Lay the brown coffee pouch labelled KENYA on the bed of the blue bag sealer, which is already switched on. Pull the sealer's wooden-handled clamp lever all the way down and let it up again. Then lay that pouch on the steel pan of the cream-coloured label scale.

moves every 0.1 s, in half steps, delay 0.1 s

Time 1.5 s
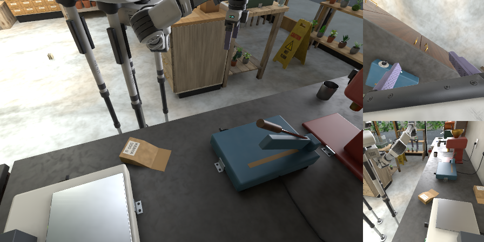C547 R552591441500600500544500590110e472564416

hold
R498502497500506500500
R493504490500516500500
R486508478500532500500
R479512465500550500500e474516492
R471516454501568502500e466524488
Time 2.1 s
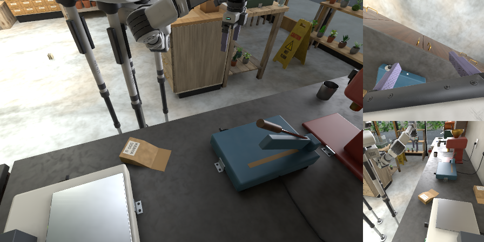C547 R550592436500600500564500577110e467565415

R464522445501582502500e461528487
R460522440500590500500e451526491
R460522440500594500500e449518498
R461522437503596500500e450516500
R461524437503596500500e451516501
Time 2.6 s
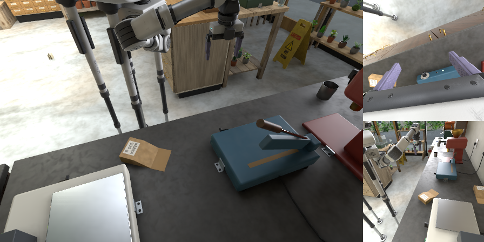C547 R539598420500600502600500502110e455571413

R461524437500594500500e452516503
R462522438500594500500e453506510
R460522440500594500500e456508510
R459524438500594500500e457506512
R459524438502596499500e461506511
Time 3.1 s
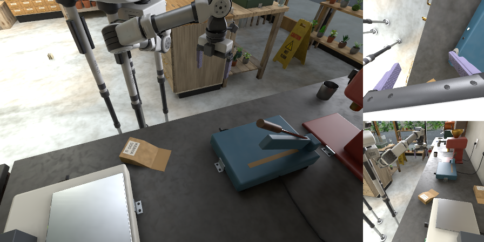C547 R528605403502600502564500423110e442574416

R458524439502596499500e462504513
R456524440500594500500e463502515
R453524443500594500500e464516509
R452526446499594498500e466518508
R451526447499594498500
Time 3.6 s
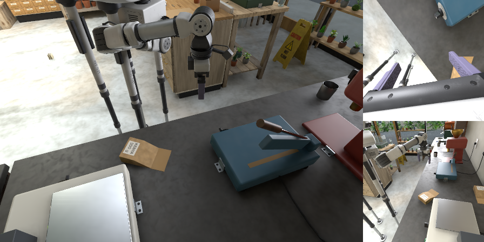C547 R516612387504600500479501402110e432577419

R448526449500596500500
R444526452498596501500
R443526453498594501500e470504517
R441528457499594498500e470522510
R439530458499594498500e472514513
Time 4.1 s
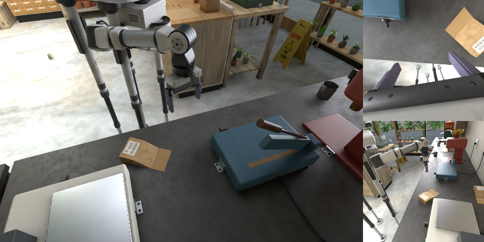C547 R500619374502600496410500456110e424577423

R437528462498594501500e476498518
R435526466498596501500
R435528469500596500500
R435528469500594500500e477516509
R434528471498594501500e476524508
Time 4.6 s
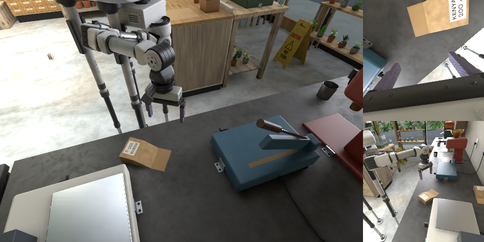C547 R482627364498600495410500544110e417578428

R433530473498594501500e481510511
R431530474500596503500e487500512
R431528474501594502500
R434528474500592500500
R441526477498584501500
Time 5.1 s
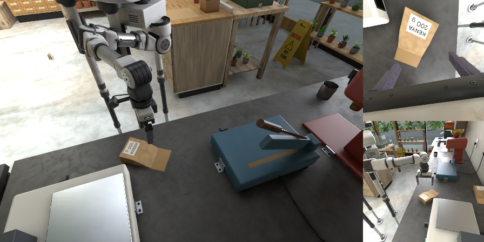C547 R463635357494600499478500598110e413580430

R450522482500572503500
R462516486501554502500
R476510491500536500500
R486506495500520500500
hold
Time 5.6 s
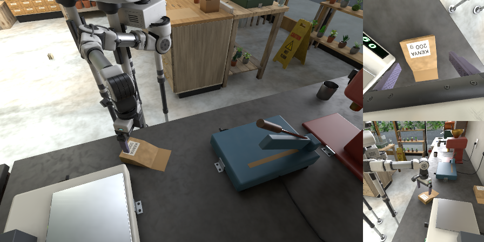C547 R454639353494600502524500597110e413580431

hold
R502502499
R502512496500500500500
R503530490
R504552489500502500500
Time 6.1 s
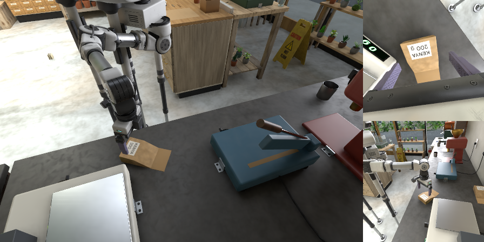C547 R454642352493600502524500597110e413581429

R504566489
R502564493
R500554497
R500540500
R500532500
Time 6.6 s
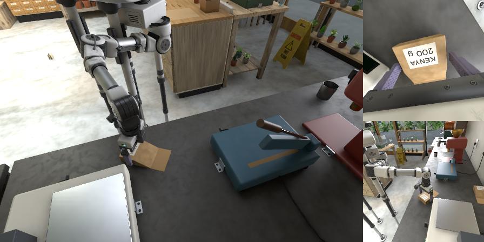C547 R455658351493600502525500597110e413589427

R500518500
hold
hold
R500498500500500500471
hold
R500500500
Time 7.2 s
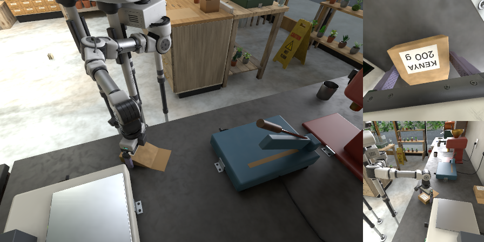C547 R455660351493600502525500597109e413590427

hold
hold
hold
hold
hold
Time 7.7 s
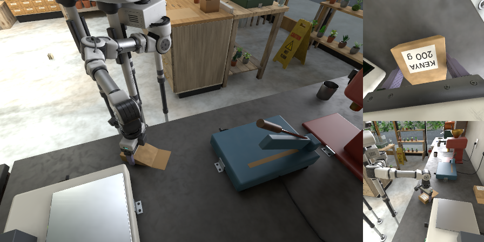C547 R455660351493600502525500597084e413589427

hold
R503486500500500500497
R507468500
R524446502500492500500e509482498
R539432506500478500500
R550430508500456500500
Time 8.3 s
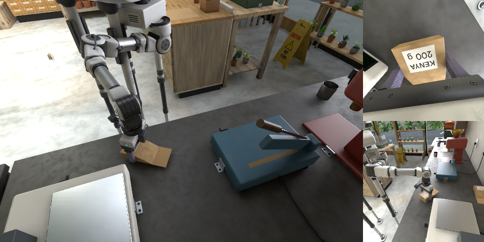C547 R458652351493600501520500598083e415585426

R555436507500436500500
R549448506500426500500
R545458507500424500500
R542466506500424500500
R542474504500424500500
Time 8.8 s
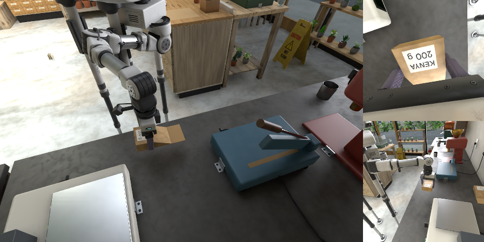C547 R472637353494600497459500591083e419581425

R544480505500424500500
R545482507499424498500
R546484506499424498500
R549488506500424500500
R549492506500424500500
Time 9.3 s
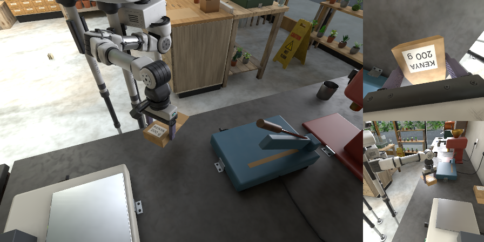C547 R484632354497600494409500540083e423582421

R548494507500424500500
R548496507499424498500
R548500507499424498500
R550502508500422500500
R549502509500424500500
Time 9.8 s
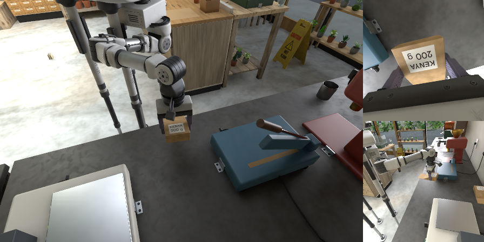C547 R498631356503600493405500469083e428586417

R549502509500424500500
R548502507499424498500
R548502507499424498500
R549504509498422501500
R549504509498422501500
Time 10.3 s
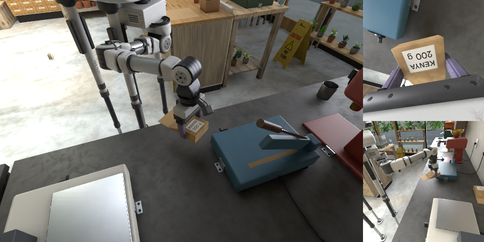C547 R511632358506600497450500414083e436590412

R547504510500424500500
R546502508500424500500
R548502507499424498500
R549504506499424498500
R546504506500424500500
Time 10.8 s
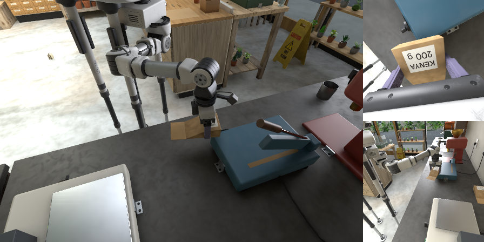C547 R524634361507600501520500402083e447594408

R546504506500424500500
R547504503500424500500
R547504503498424501500
R547504503497422500500
R546504501499422498500
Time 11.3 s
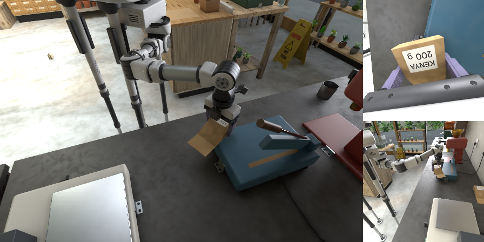C547 R537635362504600505580500441083e461595405

R547504500500424500500
R553506498500424500500
R560508498500424500500
R571510495498432501500
R577510493497442500500
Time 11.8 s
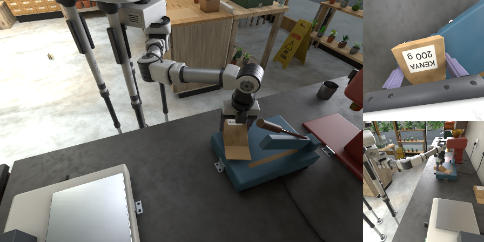C547 R552637361499600508600500509083e480596404

R573508491499462498500
R563506491500480500500
R550506493
R539504496
R520502497
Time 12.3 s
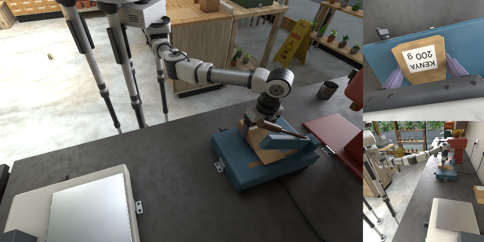C547 R569640360497600507594500533083e501597409

hold
R499498498
hold
hold
R499502498
R499508496
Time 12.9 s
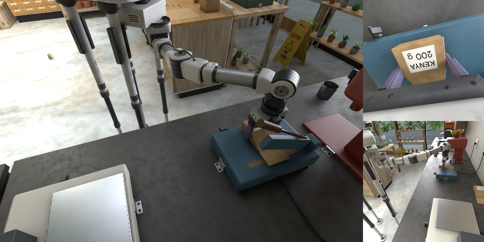C547 R571640359498600507594500533083e502597410

R500510497500502500500
R502510499500502500527
hold
hold
R500502500
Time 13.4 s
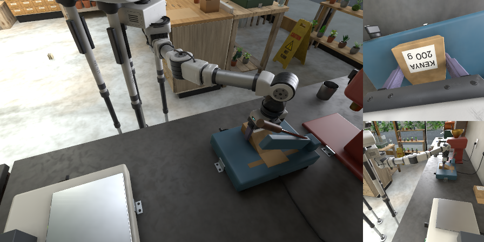C547 R571642359498600507595500532083e502598410

hold
hold
hold
hold
R500484503
R498462504499502498500
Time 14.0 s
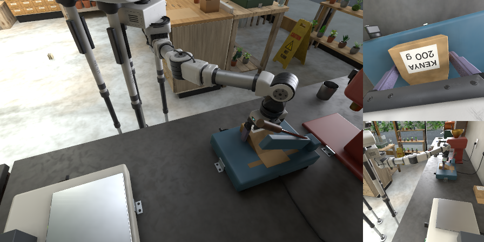C547 R571641359498600507595500532110e502597410

R498434507497508492500
R496416505493518483460
R493414498487532469460
R487420489479544458460
R481426481474550455500
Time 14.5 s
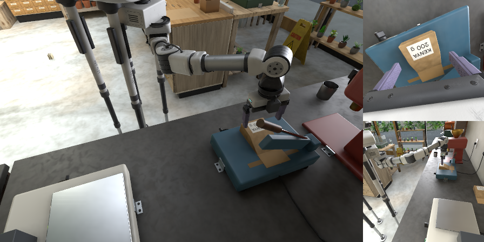C547 R569621358519598494598482511106e484590406

R476428478471550457460e384494494
R473430473466550461462
R469432471463550463500
R465430469459550468500
R464432465457550472500
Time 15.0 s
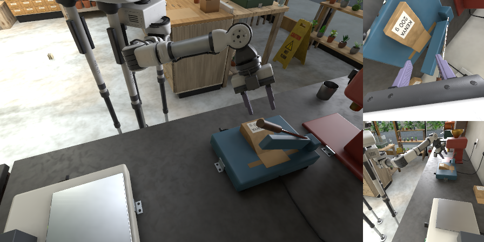C547 R561601351538576448582446480054e457584408

R469442451455548476500
R474456437456546480500
R486480423463538487500
R500506416474526495500
R507524422486514498500
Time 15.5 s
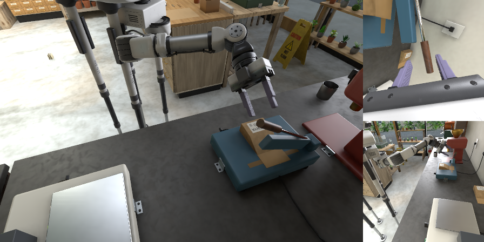C547 R556592333521546414563426476054e458580409

R511530434
R510526450
R508518464500500500466
R503510480
hold
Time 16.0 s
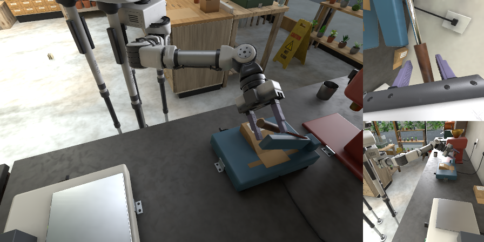C547 R558598321519544412562426476054e464585407

hold
hold
hold
hold
hold
hold
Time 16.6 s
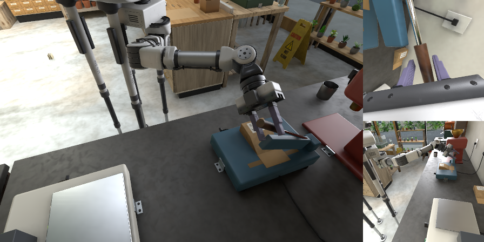C547 R558598321519544412562426476026e464585407

hold
hold
R500502500
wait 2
R494510499502500496500
R488522497503500490500e481526494
R481538494505500484500
R477550492507500480500
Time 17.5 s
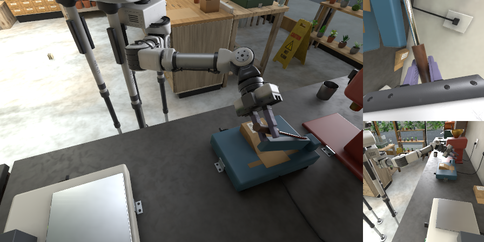C547 R556601320522544413558423475022e460590406

R477558492508498477500
R477562492509498476500
R481562494509500476500
R484558495508500477500
R488548497507500482500
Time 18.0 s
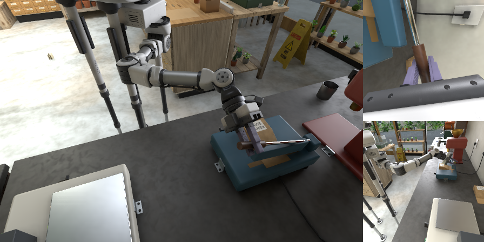C547 R551617318532545417540413469022e450604405

R492538499506500488500
R494530499504500489500
R494528499503500490500
R494524499504500492500
R494524499505502494500
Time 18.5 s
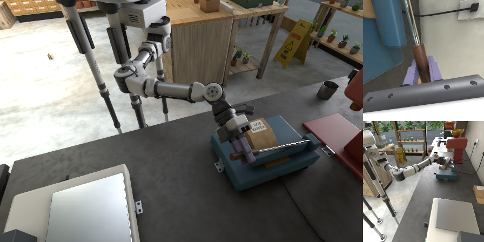C547 R549624318538543418529410466022e447611406

R494526499505502496507
hold
hold
hold
hold
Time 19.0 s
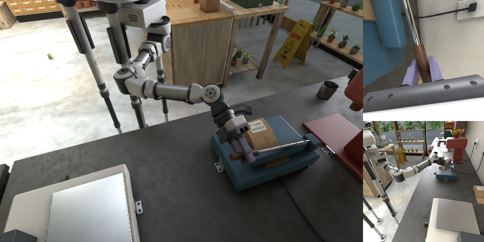C547 R549625318540543419527410466024e446612406

hold
hold
hold
hold
R496510498502502506500
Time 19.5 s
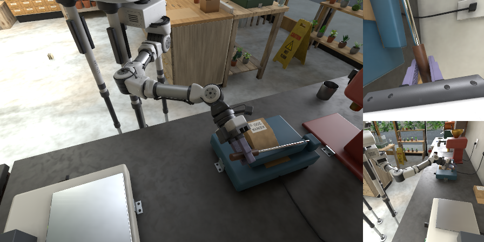C547 R549625318540543419527410466024e446612406

R500492500499502513500
R507464502495502521500
R514436505490500527500
R520426507488500531500
R524426509489500533500
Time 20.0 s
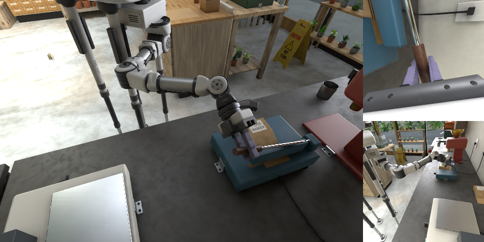C547 R551615318531545416542414470022e453599405

R527432510490500530500
R526444508492500526500
R522460506494500519500
R515474504495500514500
R508486501
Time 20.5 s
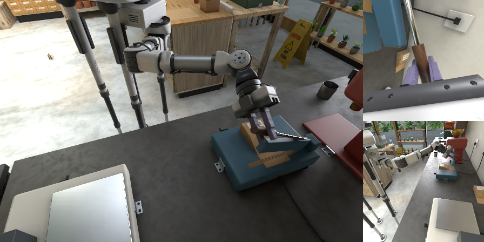C547 R557599321521544413560424476022e463587406

hold
hold
R500502500
R500502500500500500532
hold
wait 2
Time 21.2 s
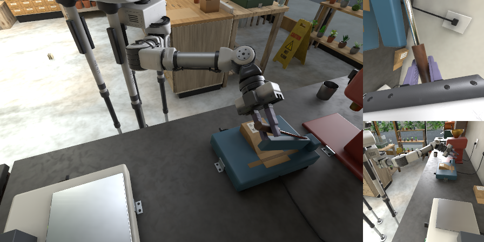C547 R558599321520544413561425476034e464586406

hold
hold
R500498503
R497494512
R493486528500500500540
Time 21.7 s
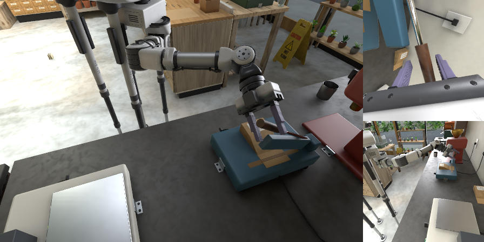C547 R558598322520544413562425476054e463586407

R488474548503502500540
R483470565507508500540
R484478566520524497540
R486490558537542493540
R492504550542550486535
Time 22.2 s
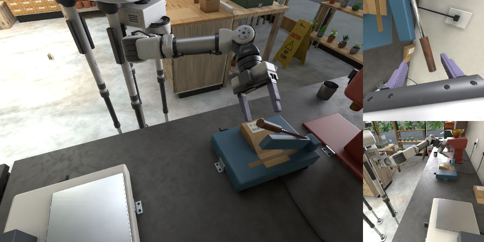C547 R554592337507557418553428455089e465578409

R499514546541550482500
R505520541541550478500
R512526536537550473500
R515530531532550469500
R516532525529550466500
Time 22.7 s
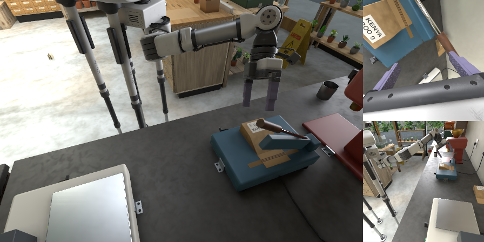C547 R556598348491583444506445417110e480580409

R520532520524550462500
R522534516519550459500
R525534514512550456500e498544487
R524532512510550456500
R524530509504550455500
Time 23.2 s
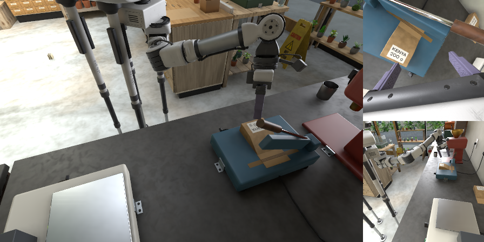C547 R562607353504592461449468420110e482590406

R524528509498550454500
R523530508491550454500
R524530505488548457500
R524530505486546461500
R523532508483540467500
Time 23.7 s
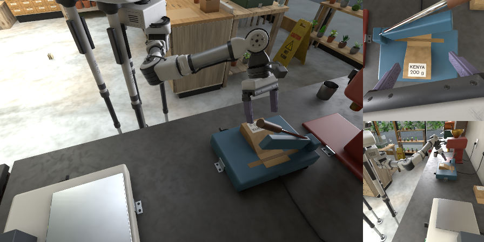C547 R568616355520582447411493455110e475602403

R522530509487526479500
R518526507494514489500
R511516504
hold
hold
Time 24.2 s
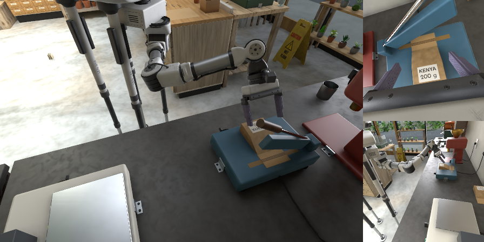C547 R572621356521577439405500468110e475606403

hold
R500514500
R500530500
R500552503500502500500
R500566503
R501562502
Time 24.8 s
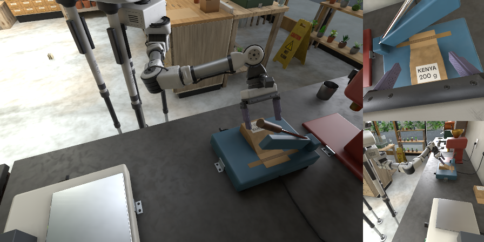C547 R572629356520577439405500469110e474612403

R500550500
R500540500
R500530500
R500516500
R500506500
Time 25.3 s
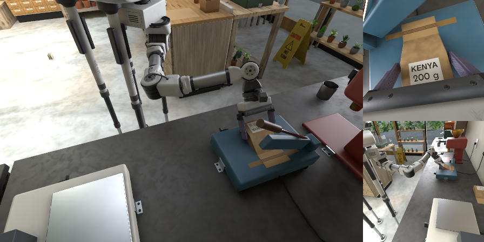C547 R572641356520577439405500469110e473617403

hold
R500500500500500500471
hold
hold
hold
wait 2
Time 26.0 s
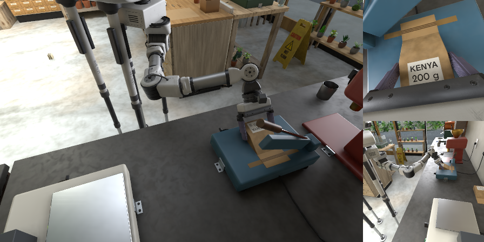C547 R572641356520577439405500469095e473617403

hold
hold
hold
hold
R494488499
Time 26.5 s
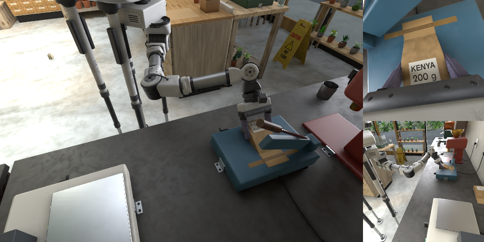C547 R572641356520577439405500469083e473617403

R488476497500500500497e490498500
R466468491
R439470485
R417472479
R405476476
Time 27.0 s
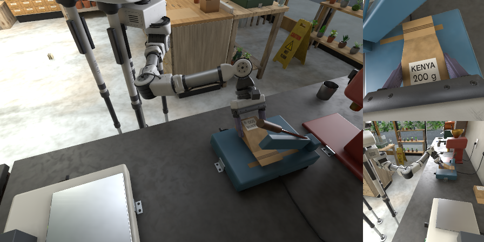C547 R560634353520577439405500468083e463616403

R400480469
R401484466
R403486462
R404488457
R406492453
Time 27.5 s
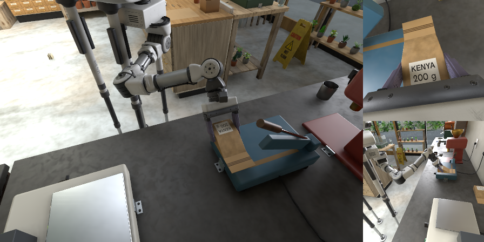C547 R532630344520577439405500468083e441617408

R407492452
R407492452
R406494450
R406494450
R406494450497500500500
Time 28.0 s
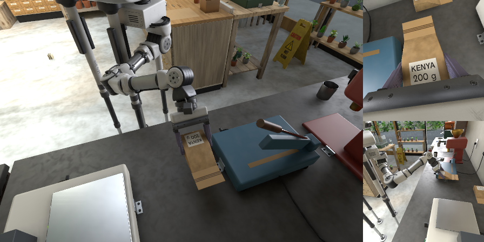C547 R507629330520577440405500468083e427618414

R406494453
R406494453
R406494450500500500500
R406494450
R407492452
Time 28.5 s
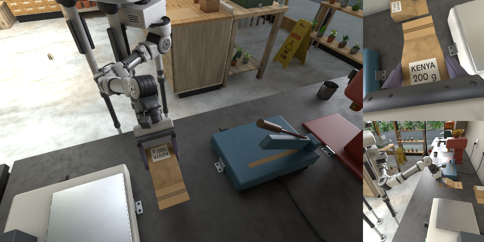C547 R481628317521577439405500468083e419618419

R407492452
R406494450
R406494450
R406494450
R409496450
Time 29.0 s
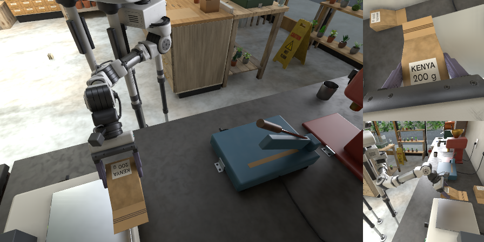C547 R455626303521577439405500468083e419615419

R411512454
R419526458498500501500
R440534470
R461534481
R476530488
